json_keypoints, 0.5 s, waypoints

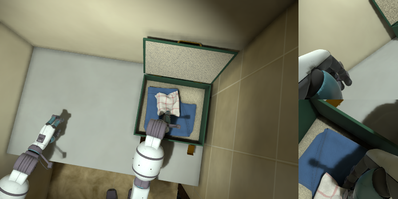R 733 -368 110, 75 -24 -62, -63 2 -78, 0, tips 24 55 151, 31 72 155, 6 63 152. L 676 239 142, 40 -14 -91, -86 29 -42, 46, tips 21 -25 153, 30 -90 154, 6 -91 155. Base. Camera 629 -265 1330, 15 0 -99, -2 -100 0
{"right": {"points": [642.6, -339.6, 184.1, 739.1, -368.0, 117.9, 726.5, -367.7, 102.4], "thumb": [23.7, 54.9, 150.9], "index": [30.7, 71.7, 155.2], "middle": [6.3, 63.1, 151.8]}, "left": {"points": [628.2, 254.8, 251.0, 648.2, 248.0, 128.4, 704.6, 229.1, 156.3], "thumb": [21.3, -24.6, 153.3], "index": [30.0, -90.4, 154.4], "middle": [6.0, -90.9, 154.6]}, "base": [0.0, 0.0, 0.000]}

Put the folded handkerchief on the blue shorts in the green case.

{"right": {"points": [635.5, -337.3, 181.4, 726.3, -361.3, 106.1, 712.4, -360.9, 91.8], "thumb": [24.8, 78.2, 140.0], "index": [29.0, 48.6, 145.2], "middle": [6.6, 59.8, 149.7]}, "left": {"points": [628.0, 254.5, 250.8, 648.2, 247.6, 128.3, 704.3, 228.9, 156.0], "thumb": [21.9, -24.0, 152.8], "index": [29.2, -90.8, 154.6], "middle": [6.1, -90.4, 154.5]}}
